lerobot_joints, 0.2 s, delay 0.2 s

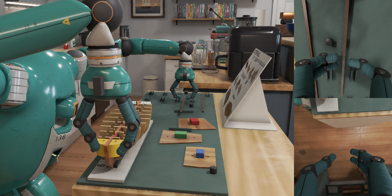R joints 114 108 -69 98 108 -103 20, 435 -466 166, 2 1 -100, 100 0 2, 34, tips 0 -26 145, 12 25 146, -12 25 147. L joints 97 92 -69 83 -78 89 -165, 528 461 36, -1 -4 -100, -100 0 1, 21, tips 0 21 130, 12 -18 131, -12 -18 131. Torso joints 381. Base. Camera 596 -1004 384, -16 96 -23, 99 16 0
{"right_j1.pos": 114.0, "right_j2.pos": 108.2, "right_j3.pos": -69.0, "right_j4.pos": 98.0, "right_j5.pos": 108.3, "right_j6.pos": -103.5, "right_j7.pos": 19.6, "right_grip.pos": 27, "right_thumb_x.pos": 0.0, "right_thumb_y.pos": -26.1, "right_thumb_z.pos": 145.0, "right_index_x.pos": 11.5, "right_index_y.pos": 25.5, "right_index_z.pos": 146.4, "right_middle_x.pos": -11.5, "right_middle_y.pos": 25.3, "right_middle_z.pos": 147.0, "left_j1.pos": 97.5, "left_j2.pos": 92.2, "left_j3.pos": -69.0, "left_j4.pos": 82.9, "left_j5.pos": -77.5, "left_j6.pos": 88.5, "left_j7.pos": -165.4, "left_grip.pos": 17, "left_thumb_x.pos": 0.0, "left_thumb_y.pos": 20.6, "left_thumb_z.pos": 129.8, "left_index_x.pos": 11.5, "left_index_y.pos": -17.9, "left_index_z.pos": 130.9, "left_middle_x.pos": -11.5, "left_middle_y.pos": -17.8, "left_middle_z.pos": 130.8, "t1.pos": 381.1, "forward.pos": 0.0, "left.pos": 0.0, "turn_left.pos": 0.0}

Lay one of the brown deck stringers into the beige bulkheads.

{"right_j1.pos": 114.0, "right_j2.pos": 108.1, "right_j3.pos": -69.0, "right_j4.pos": 98.0, "right_j5.pos": 108.3, "right_j6.pos": -103.5, "right_j7.pos": 19.6, "right_grip.pos": 27, "right_thumb_x.pos": 0.0, "right_thumb_y.pos": -26.3, "right_thumb_z.pos": 145.0, "right_index_x.pos": 11.5, "right_index_y.pos": 26.1, "right_index_z.pos": 146.4, "right_middle_x.pos": -11.5, "right_middle_y.pos": 25.2, "right_middle_z.pos": 147.1, "left_j1.pos": 96.9, "left_j2.pos": 92.3, "left_j3.pos": -69.1, "left_j4.pos": 83.6, "left_j5.pos": -77.9, "left_j6.pos": 87.7, "left_j7.pos": -165.0, "left_grip.pos": 11, "left_thumb_x.pos": 0.0, "left_thumb_y.pos": 17.4, "left_thumb_z.pos": 128.8, "left_index_x.pos": 11.5, "left_index_y.pos": -14.4, "left_index_z.pos": 129.5, "left_middle_x.pos": -11.5, "left_middle_y.pos": -14.7, "left_middle_z.pos": 129.3, "t1.pos": 381.1, "forward.pos": 0.0, "left.pos": 0.0, "turn_left.pos": 0.0}
